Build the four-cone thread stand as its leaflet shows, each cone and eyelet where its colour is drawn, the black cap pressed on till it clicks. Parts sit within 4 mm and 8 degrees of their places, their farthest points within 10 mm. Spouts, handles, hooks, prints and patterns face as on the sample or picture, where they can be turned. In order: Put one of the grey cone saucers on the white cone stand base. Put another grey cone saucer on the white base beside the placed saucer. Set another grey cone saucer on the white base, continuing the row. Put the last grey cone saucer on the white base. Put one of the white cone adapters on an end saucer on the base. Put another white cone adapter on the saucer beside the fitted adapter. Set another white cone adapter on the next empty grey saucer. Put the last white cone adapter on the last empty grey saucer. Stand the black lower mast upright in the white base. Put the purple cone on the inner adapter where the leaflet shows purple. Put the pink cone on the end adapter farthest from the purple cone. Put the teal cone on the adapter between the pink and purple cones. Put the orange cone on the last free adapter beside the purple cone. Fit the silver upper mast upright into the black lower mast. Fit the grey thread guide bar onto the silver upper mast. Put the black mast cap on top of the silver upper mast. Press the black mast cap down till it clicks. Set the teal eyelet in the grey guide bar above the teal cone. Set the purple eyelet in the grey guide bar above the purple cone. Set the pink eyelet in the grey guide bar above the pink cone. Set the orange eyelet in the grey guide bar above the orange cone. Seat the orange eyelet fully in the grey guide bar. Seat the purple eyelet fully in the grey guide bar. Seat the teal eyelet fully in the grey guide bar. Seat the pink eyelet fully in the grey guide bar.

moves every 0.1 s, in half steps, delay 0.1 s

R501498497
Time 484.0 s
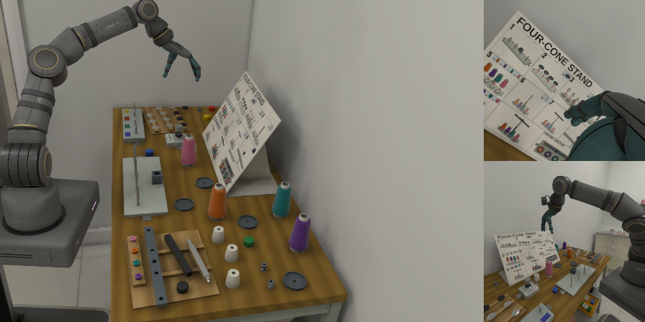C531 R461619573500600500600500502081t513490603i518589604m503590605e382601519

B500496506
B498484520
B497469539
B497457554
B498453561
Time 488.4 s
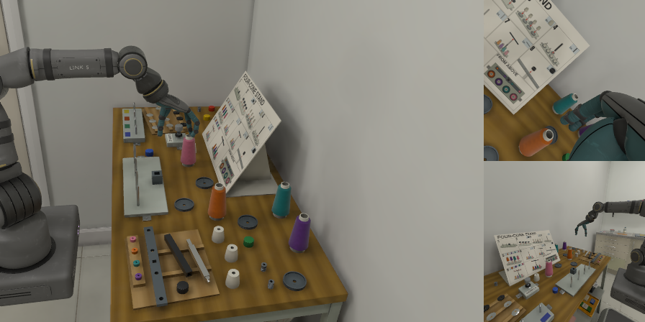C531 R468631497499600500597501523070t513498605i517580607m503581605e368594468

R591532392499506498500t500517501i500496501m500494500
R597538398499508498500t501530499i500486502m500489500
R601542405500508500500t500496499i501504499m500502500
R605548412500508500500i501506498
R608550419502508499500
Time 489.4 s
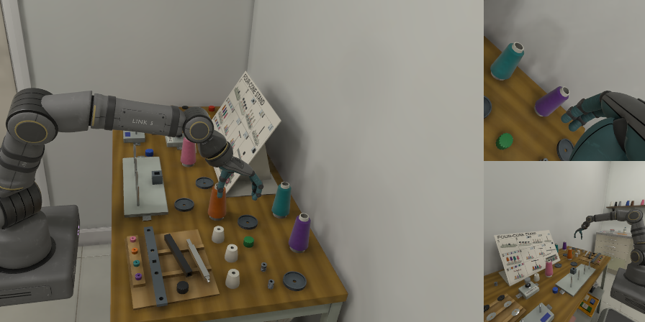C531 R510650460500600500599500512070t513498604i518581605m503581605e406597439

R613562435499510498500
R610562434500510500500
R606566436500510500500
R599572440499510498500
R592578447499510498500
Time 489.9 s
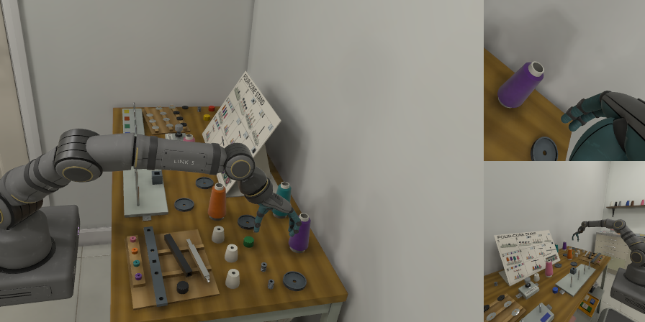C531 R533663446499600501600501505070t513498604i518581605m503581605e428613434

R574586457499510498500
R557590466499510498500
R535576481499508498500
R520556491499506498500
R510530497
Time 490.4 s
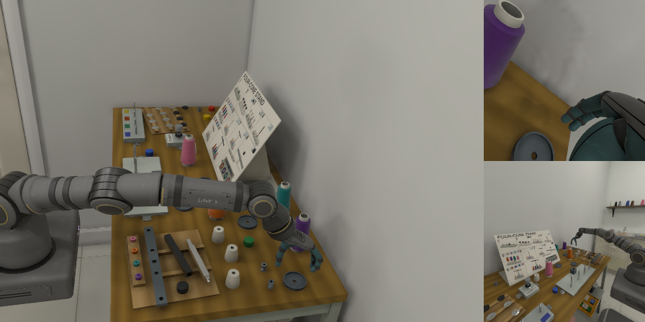C531 R546681438499600500600501499070t513498604i518581605m503581605e442636438

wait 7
R500498500
hold
hold
hold
R498506501
R497516499
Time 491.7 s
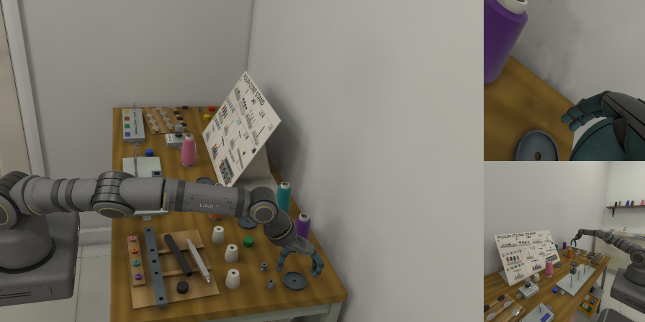C531 R547683438500600500600500498070t513498604i518581605m503581605e443639439

R499530498
R499538498
R500536500
R500526500
R500514500
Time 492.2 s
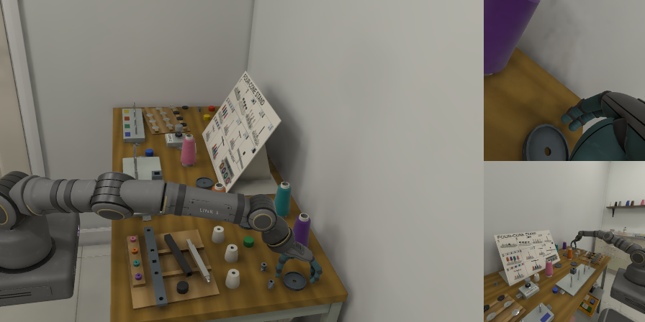C531 R547689438500600500600500498070t513498604i518581605m503581605e442639437

hold
hold
hold
Rt500504500i500497500m500497500
Rt500509500i500492500m500492500
Rt500503500i500499500m500499500
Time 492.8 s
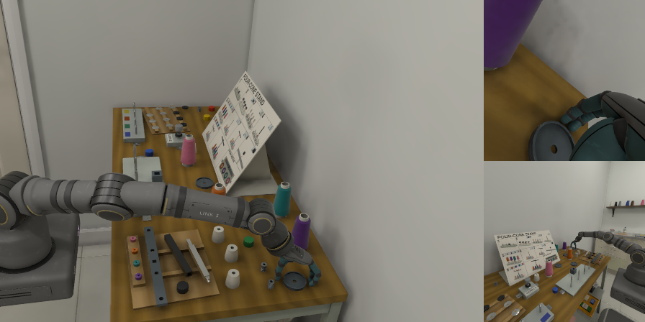C531 R547691438500600500600500498067t513500604i518579605m503579605e442639437

Rt500507500i500496500m500498500
Rt500502500m500498500
Rt500505500i500496500m500495500
Ri500495500m500495500
Rt500503500m500495500
Rt500504500i500498500m500499500
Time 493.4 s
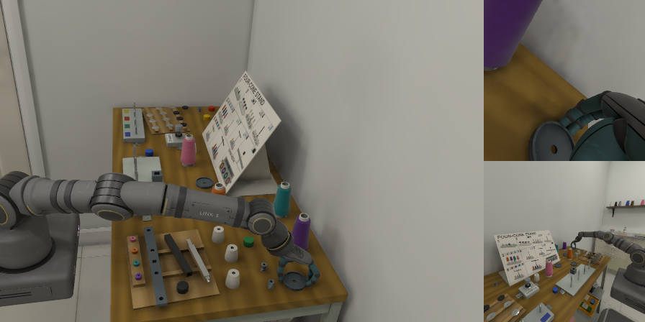C531 R547691438500600500600500498054t513507604i518573605m504573605e442639437

Rt500512499i500494500m500498499
Rt501520498i499490500m500496499
Rt501520497i499489499m500494499
R500496500t501520497i499486499m500492499
R500486500m500491499
R498472501
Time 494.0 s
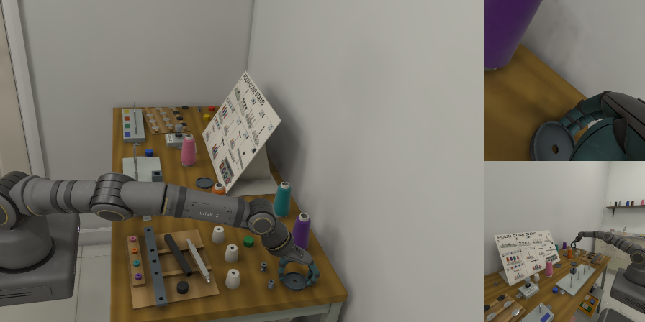C531 R547691438500600500600500498050t513510604i518572605m503572605e442639437

R495446503500506500500t501518497i500487499m501492499
R486422508500512500500t501517498i500489499m501493499
R468408520500520500500t501515498i500490499m501494499e464416497
R445412533500524500500t501514498
R419428547500526500500t500513499i499492500m500495500
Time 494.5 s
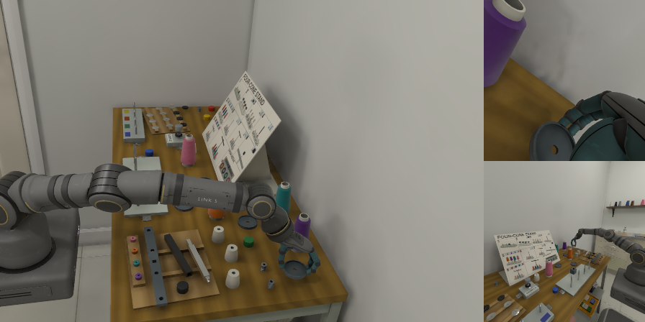C531 R545680439500600500600500492050t513509604i518572605m503572605e440632438

R400446558500526500500t500512499
R386466563500526500500i499493500
R381482566501526502500t501514498i499491499
R379492567501524502500t501517498i499489499m500494499
R378496568501524502500
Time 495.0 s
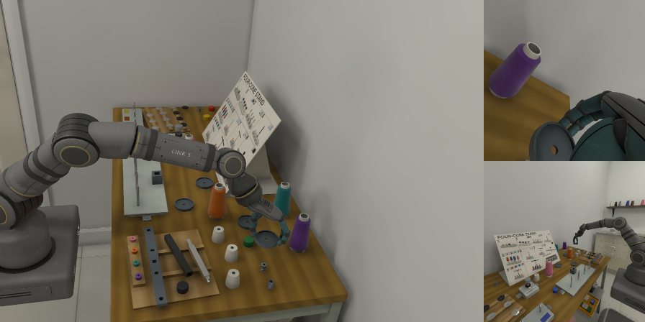C531 R525669451501600500596499474050t513509604i518572605m503572605e423607442

R379496570501522502500
R379496570501522502500t501516498i500490499m501494499
R379496570499522503500
R380496569499524503500t501515498i500491499m501495499
R380496569499524503500t501514499i499492500
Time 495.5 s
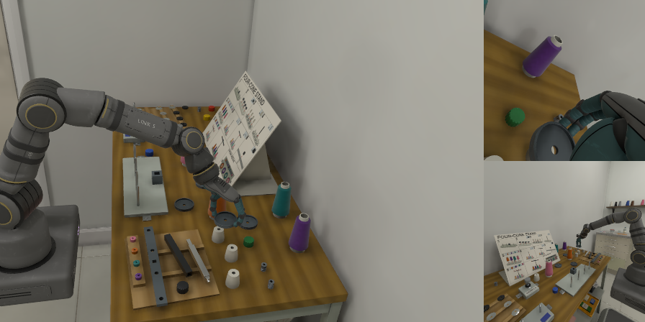C531 R500668465501600500591499458050t513509604i518571605m503571605e404595451

R381496570501524502500
R380496571501522502500t501513499
R380496571501522502500t500515499i500491500
R380496571499522503500t501517498i500489499m500494499
R380496571499522503500t501518497
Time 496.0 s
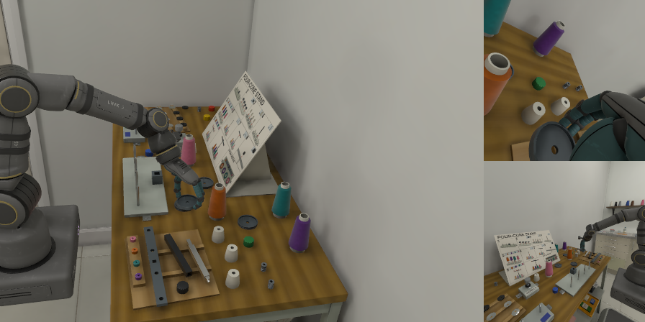C531 R475667479501600500582499443050t513509605i518572605m504572605e389591454

R380496571499522503500t501519497i499488499m500493499
R381498570501522502500t501518497i499489499
R390504566501522502500t501517498i499490499
R404510558500522504500t500515498m501494499
R432518542500516504500t500514499i500492500m501495500
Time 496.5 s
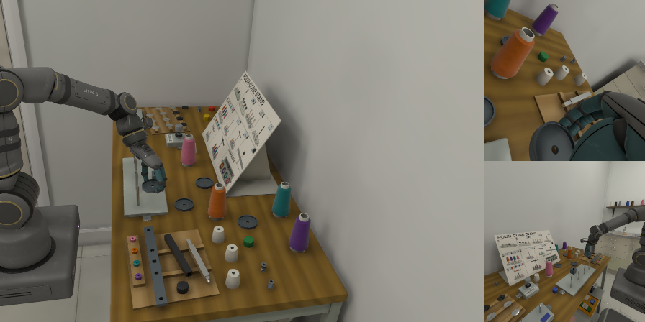C531 R450666493502600500572499430050t513509604i518571605m503572605e380590455

R458520528500512504500t500513499
R482516512t500512499i499493500
Rt501514498i499491499
Rt501516498i499489499m500493499
Rt501517498
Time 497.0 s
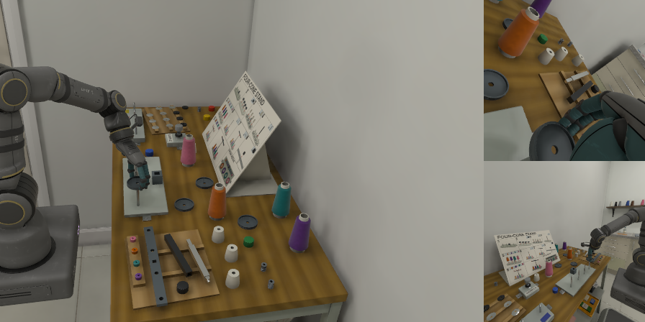C531 R441670499500600500565500424050t513509605i518572605m504572606e383590457

Rm500494499
Rt501516498i499491500
Rt501515498
Rt501514498
R502502499t501515498
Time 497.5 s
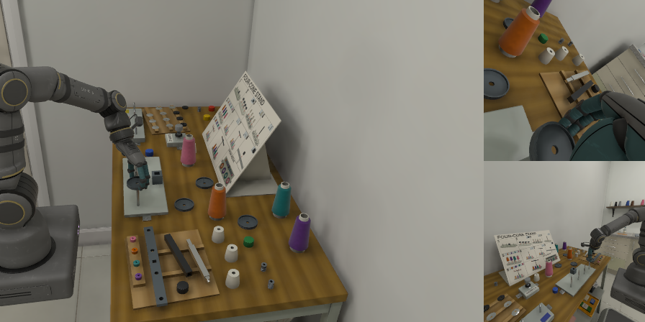C531 R441670499500600500565500424050t513509604i518572605m503572605e383591457

Rt501516498i500490499
hold
hold
hold
R502500499498500501500t501514499i499491500
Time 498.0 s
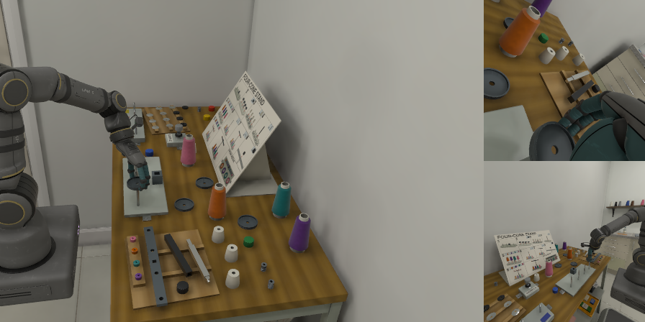C531 R441670499500600500566500424050t513509604i518571605m503572605e384591457

R503502501i499492500m500495499
R503506501t501513499
R503510501498500501500t500515498
R502512499t501517498i500490499m501494499
R502514499t501518497i500489499
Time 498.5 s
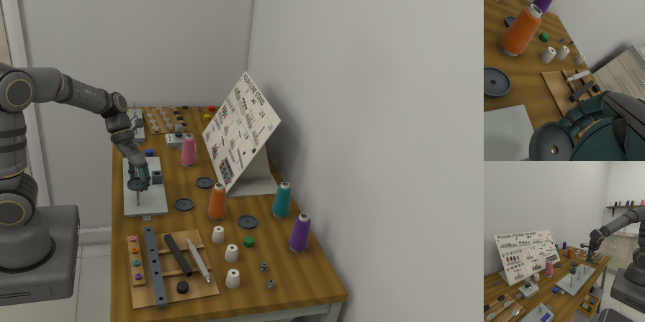C531 R441671499499600499565500424050t513509604i518572605m503572605e385591457

R502520499t501518498
R502528499t500517498
R502542499t500516498i499491499
R502556499t501515498
R501564497t501514499i499492500m500495500
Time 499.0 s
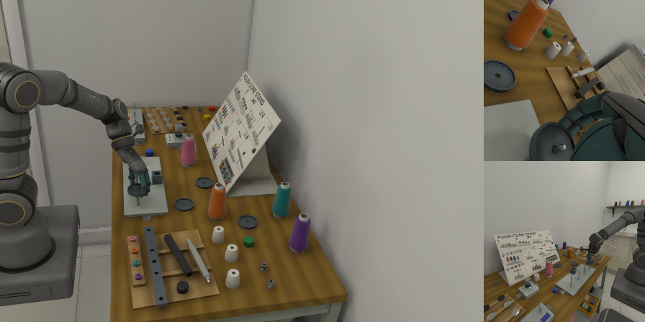C531 R441677499499600499566499424050t512509604i518571605m504572605e388591459

R502562499t501513499i499493500
R501548497t501512499
R502532499t501514498m500495499
R502516499t501516498i500491499m500494499
hold
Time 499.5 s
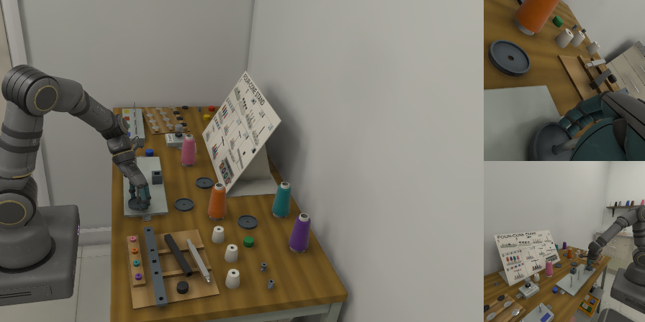C531 R441688499499600498566499424050t513509604i518571605m503572605e396593461

hold
Ri499491500
Rt501514499i499492500m501495499
hold
Rt501507500i500496500m500498500
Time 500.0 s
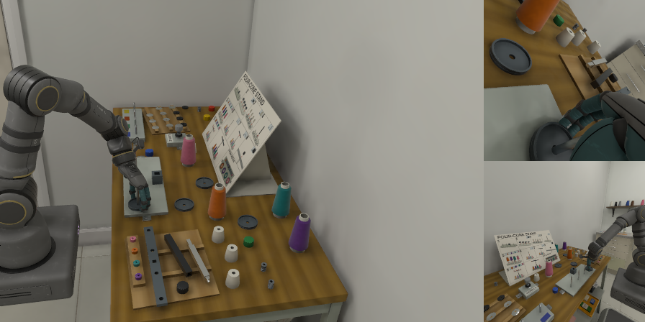C531 R441688499499600499566499424050t513509604i518571605m503571605e397593462

Rt500501500i501500500m499500500
Rt500499500i500501500m500501500
Rt500499500i500502500m500502500
Rt500498500i500502500m500502500
Rt500498500i500503500m500503500
Rt500493500i500506500m500506500
Ri500505500m500505500
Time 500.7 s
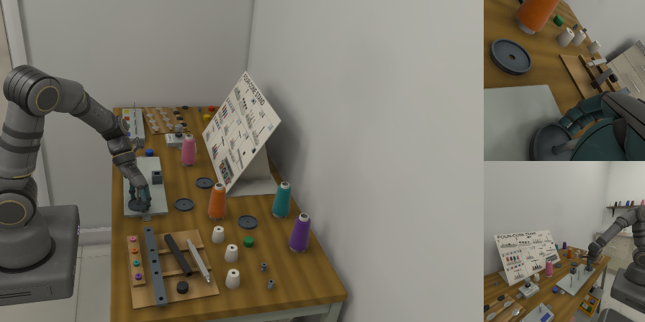C531 R441688499499600499566499424056t512506605i518574605m503574605e397593462

Ri500503500
hold
R501494497
R501482497
R501458497500496500500t500498500i500502500m501502500
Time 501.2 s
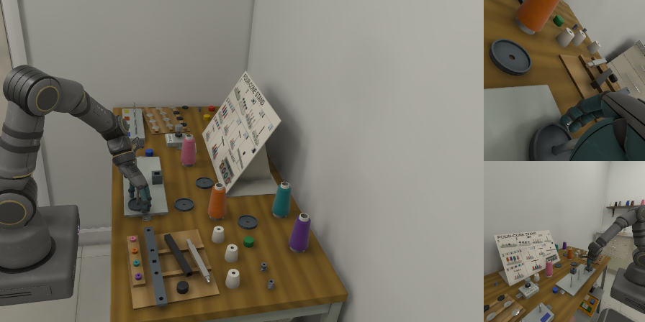C531 R441688499499600499566499424067t512500605i518579605m503579605e396593462

R502430499500488500500
R504406500500476500500
R512390498500464500500
R525388495500456500500
R540394494500452500500
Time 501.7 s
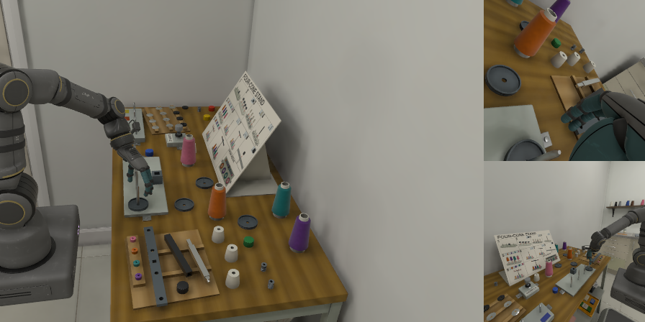C531 R442671499499600499576500435071t512498605i518581605m504581605e384591457

R556410494500452500500
R573426491500452500500
R590446489500452500500
R605460487500452500500
R620476486500452500500
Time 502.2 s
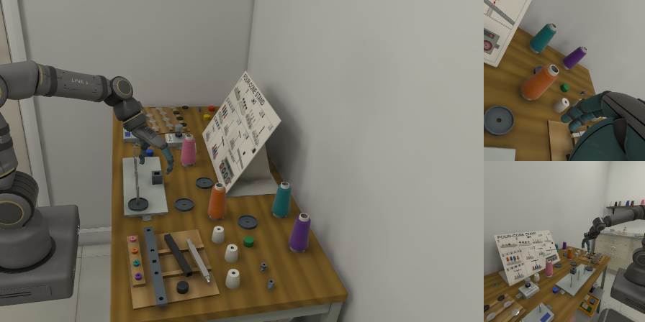C531 R456655498499600499593500464071t512498605i518581605m504581605e374590453

R632488486500452500500
R640496484501452497500
R644500484501452497500
R642502483501452497500
R640506484502452499500
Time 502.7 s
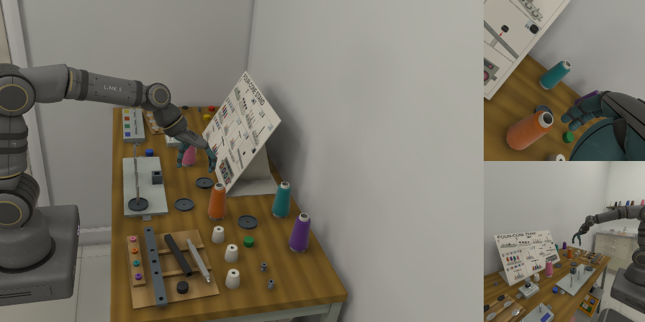C531 R483652495500600499600500498071t512498605i518581605m504581605e388591455

R633514484502452499500e614534487
R623526487502452499500
R608540488502452499500
R591556491502452499500
R571574492502452499500
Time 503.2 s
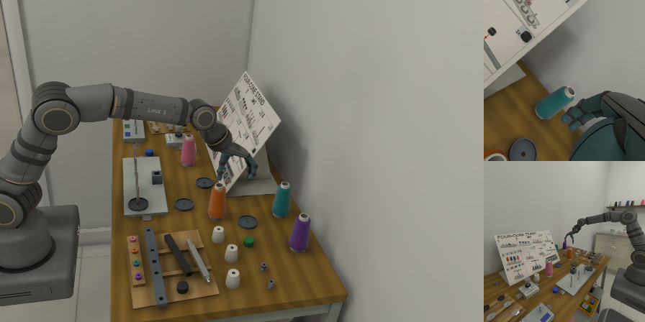C531 R509656492500600499595500532071t512498605i518581605m504581605e411598452

R556590494502452499500
R539600497502454499500
R526604497502456499500
R512592498500464500500
R505572497500474500500
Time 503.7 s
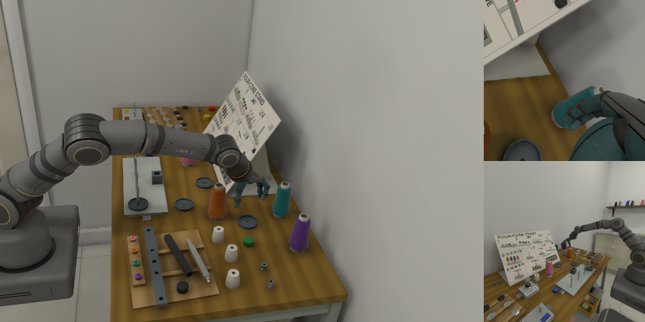C531 R519676491500600500579500562071t512498605i518581605m504581605e428611446

R500546500500484500500
hold
hold
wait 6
R499506498
R499516498
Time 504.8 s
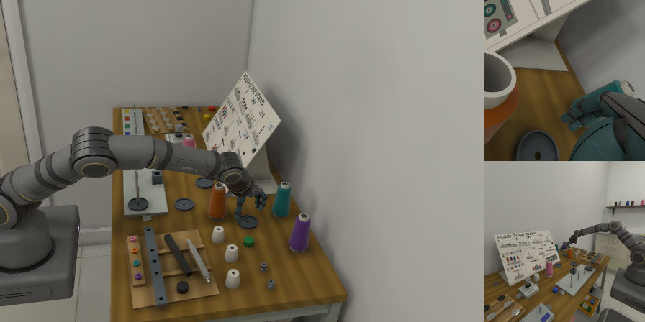C531 R519683491500600500573500569071t512498605i518581605m504581605e432616443

R500530500
R500540500
R498538501
R500528500
R500514500
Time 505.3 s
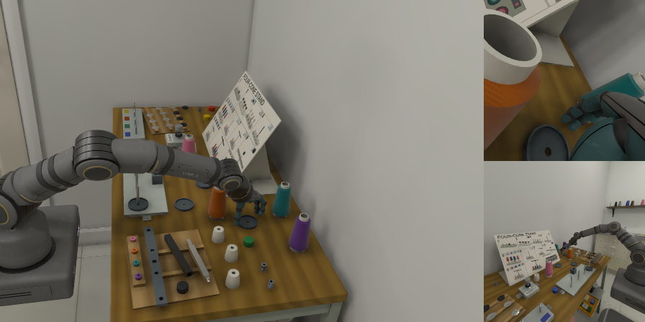C531 R519689491500600500573500569071t512498605i518581605m504581605e433618442

hold
hold
hold
Rt500505500i500495500m500495500
Rt500511500i500489500m500489500
Rt500503500i500498500m500499500
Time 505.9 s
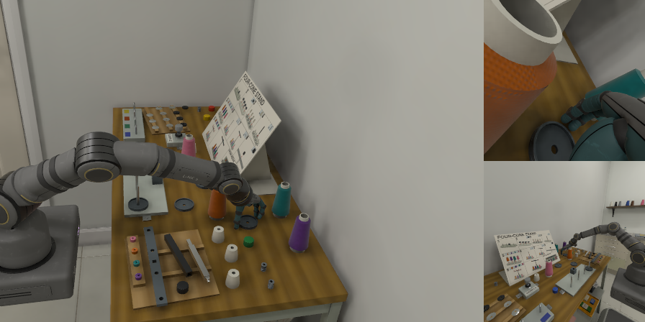C531 R519691491500600500573500569069t512498605i518580605m504580605e434619442

Rt501509500i500495500m500497500
Rt500502500m500497500
Rt500504500
Rt500498500i500501500m500495500
Rt500506500i500497500m500499500
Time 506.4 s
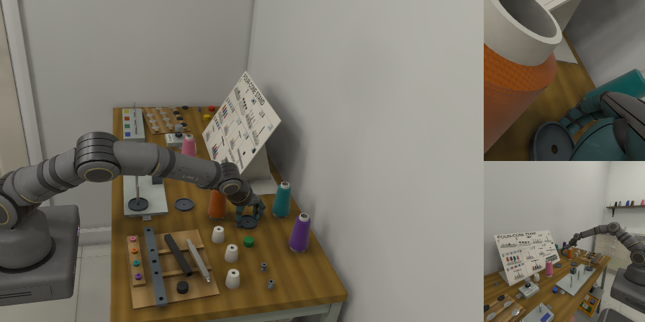C531 R519691491500600500573500569054t513506605i518572605m504572606e434619442

Rt501515499i499492500m500498500
Rt501522497i499487499m500496499
R499492498t501519498m500495499
R499480498t501519497i500486499m500492499
R499452498501504502500m500492499
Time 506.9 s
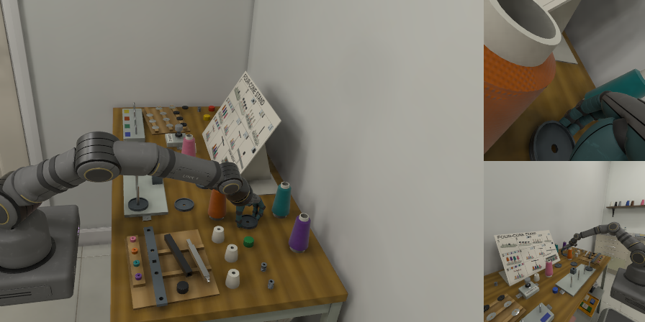C531 R519691491500600500573500569050t513509605i518572605m504572605e434618442

R500420500500512500500t501519497
R494390501500524500500
R482374505500532500500
R461372512500538500500
R438382521500542500500t501518498i499487499m500494499
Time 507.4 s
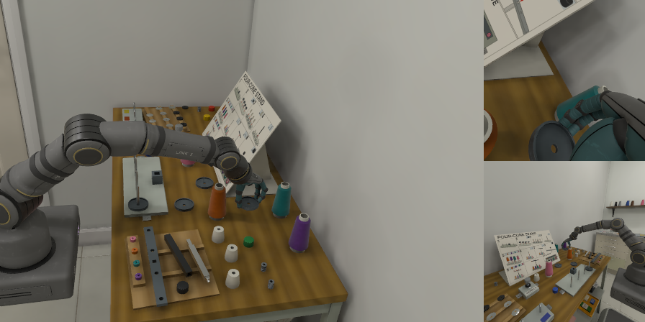C531 R517672492500600500581500558050t513509605i518571606m503572605e428611445

R413404528500544500500t501517498i499488499
R390430533500544500500
R374456538500540500500
R366476542501538502500t501516498
R364490543501536502500
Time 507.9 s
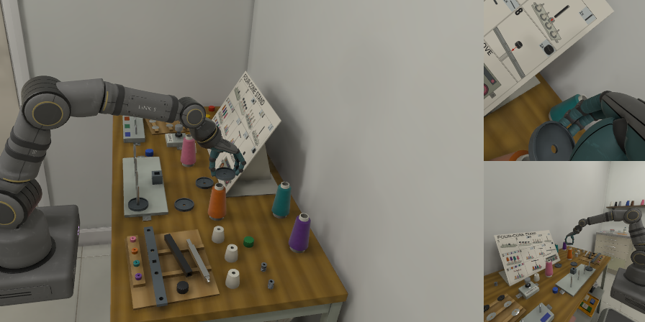C531 R497655498501600500595499531050t513509605i518571606m503572605e406595453

R363498542501534502500
R361500543500534500500
R361500543498534501500
R364502543499534503500
R367504544499536503500
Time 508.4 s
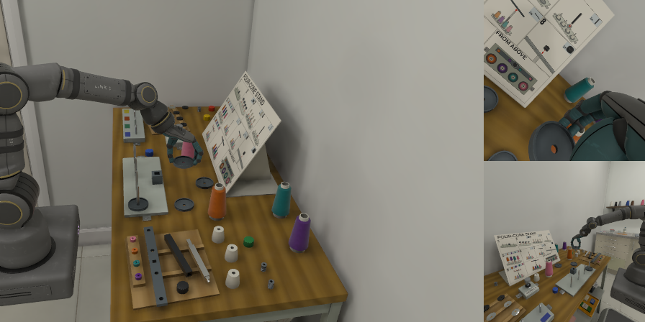C531 R468655508501600500600499507050t513509605i518571605m503572605e384590455

R370514542501536502500i499489499
R374526540501538502500
R390544536501538502500t500516498
R413562528501536502500m501495499
R442568519501532502500
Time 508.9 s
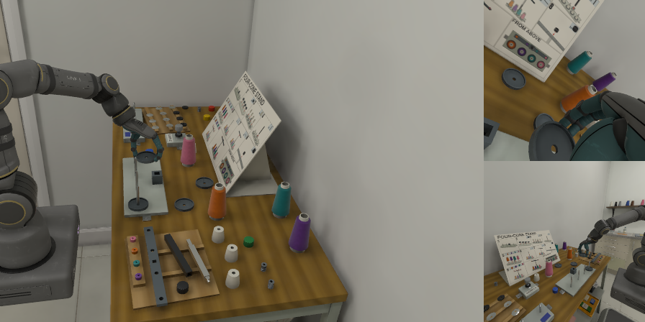C531 R442660516501600500598500481050t513509605i517571605m503571605e375590454

R469562510501524502500
R487542505
R496524500
R500508500500502500500
R502502499
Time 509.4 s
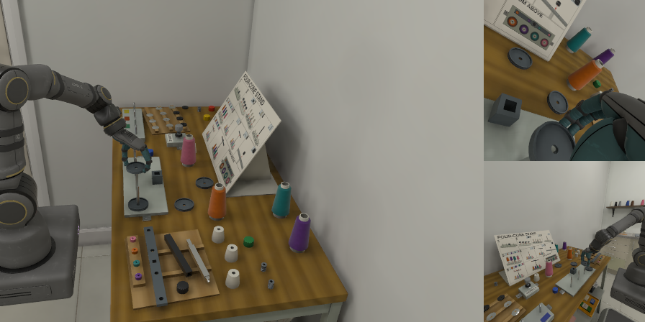C531 R436670518500600500595500468050t512509605i517571605m504572605e383591458

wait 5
R503500498
hold
hold
R501500497
R501502497502500499500
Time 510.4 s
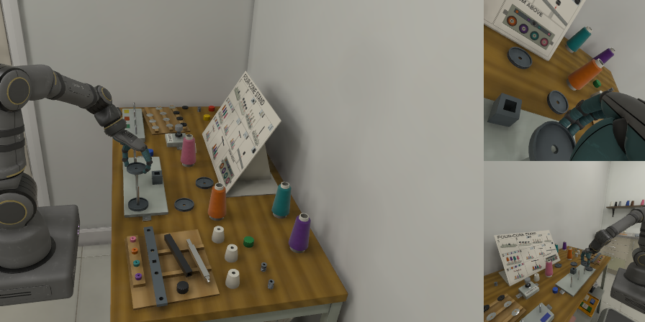C531 R436670518500600500595500467050t512509605i517571605m504572605e383591458

R501506497
R502510499
R502514499
R502516499
R502520499
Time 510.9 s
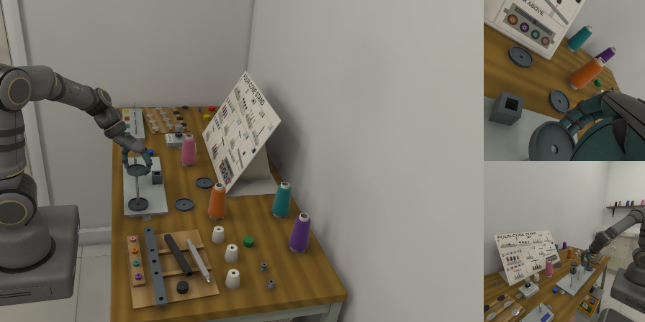C531 R436672518501600501595499467050t512509605i517571605m504572605e383591458

R502528499
R502544499
R501558497
R501564497e553510517
R501562497t501515498i500490499
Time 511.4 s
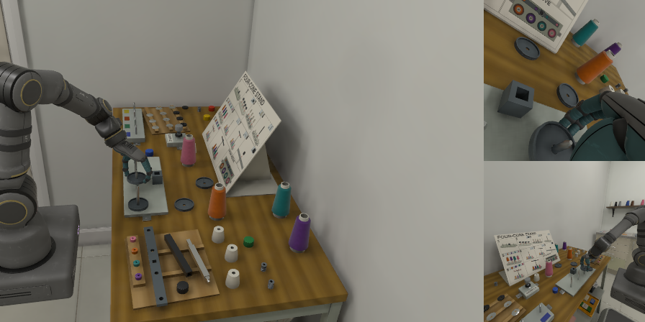C531 R436680518501600501595499467050t512508605i517571605m504571605e388591460

R502548499
R502532499
Rt502517498
hold
hold
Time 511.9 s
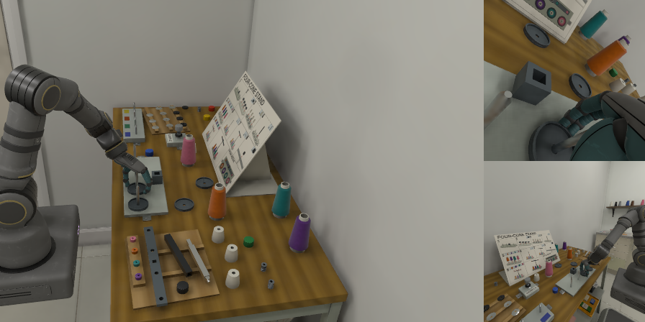C531 R436688518501600501595499467050t513508604i518571605m504571605e397593463

R502500499
hold
Rt501515499
Rt500508500i500495500m500498500
Rt500501500i500500501m500500501
Rt500499500i500501500m500501500
Rt500499500i500502500m500502500
Rt500498500i500502500m500503500
Rt500498500i500503500m500503500
Rt500493500i500506500m500508500
Rt500494500m500509500
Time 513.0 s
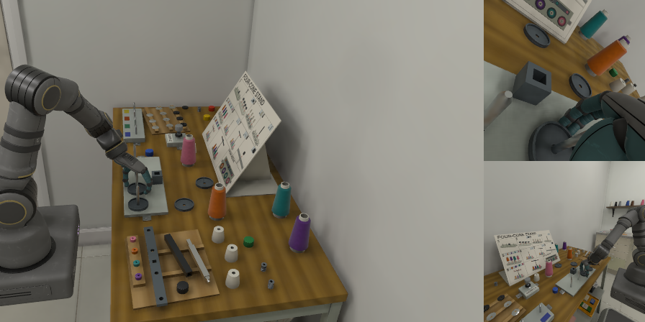C531 R436688518501600501595499467056t513505604i518574606m504574605e397593463

Rt500496500i500503500m500508500
Rm500505500
R501492497
R502480499
R503458498t500498500i499502500
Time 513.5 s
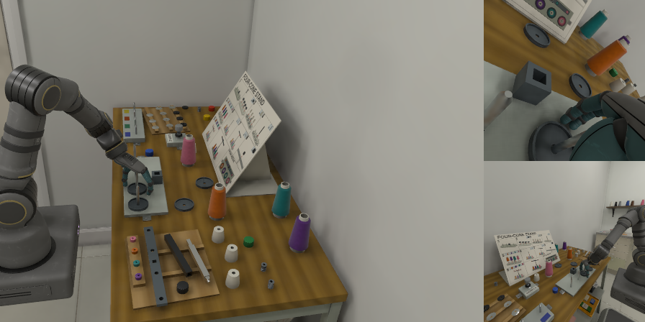C531 R436688518501600501595499467069t513500605i518579606m504583605e397593463

R506432499m500498500
R515412494m500497500
R533402489500498500500
R560412480
R587430472498496501500
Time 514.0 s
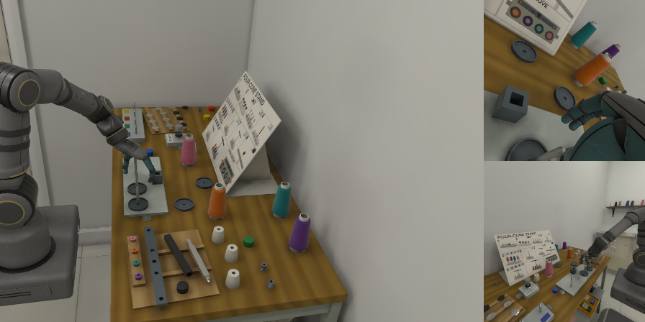C531 R438675517501600501595500468071t513498604i517581606m504581605e386591459

R609456465
R622482460498496501500
R622510460
R610538464500498500500
R589562471500498500500
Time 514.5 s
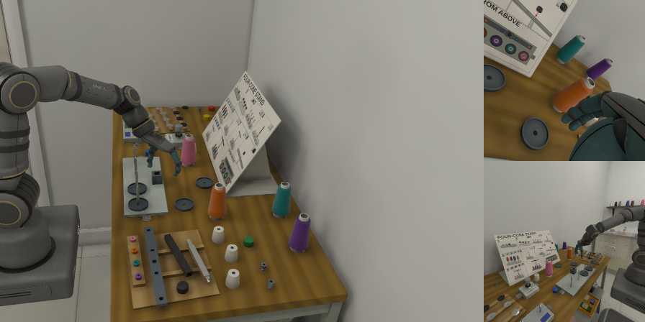C531 R459666511500600500595500470071t513498604i517581606m504581605e389591457

R564582478
R541584487
R519570494501498497500
R508546498
R501524497500498500500
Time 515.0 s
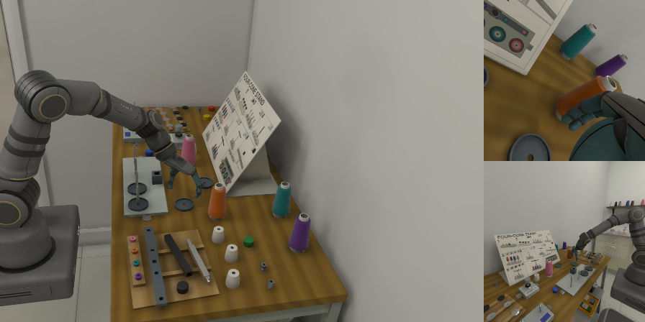C531 R473681506500600500596500471071t513498604i517581606m504581605e403595459

hold
hold
hold
R500506500
R501516502
R501528502
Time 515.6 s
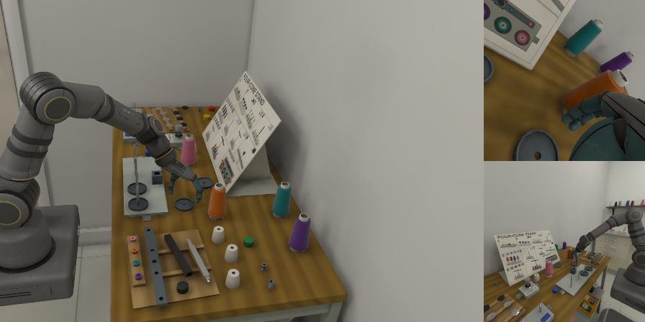C531 R473684506500600500596500472071t513498604i517581606m504581605e405596459

R500536500
R500534500
R500526500
R500514500
hold
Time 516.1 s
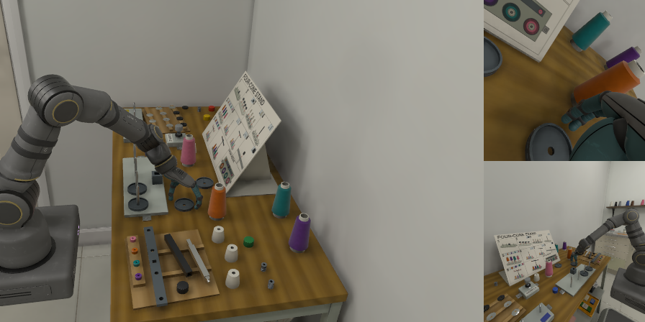C531 R473690507500600500596500472071t513498604i517581606m504581605e408597461

hold
hold
Rt500506500i500495500m500494500
Rt500511500i500490500m500489500
Rt500511500i500489500
Rt500505500i500498500m500499500
